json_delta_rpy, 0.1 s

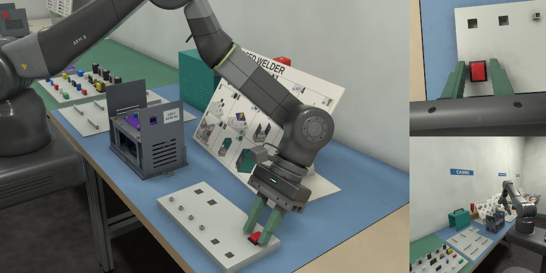R 372 -501 837, -50 0 -86, 0 100 0, 32. Base. Camera -54 -946 1339, 51 74 -44, 82 -57 0

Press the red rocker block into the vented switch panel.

{"arm": {"grip": 0.00}}
